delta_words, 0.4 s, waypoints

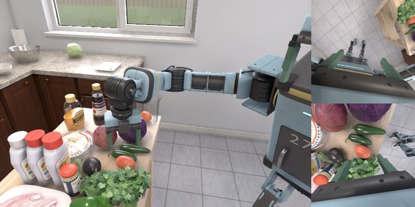R -98 448 510, 0 100 -1, 96 0 27, 81. L 312 145 335, 0 100 0, -58 0 82, 110. Camera 563, 1 49 87, 100 -2 0

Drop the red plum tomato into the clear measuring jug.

R left 1 down 33 close 6 L right 0
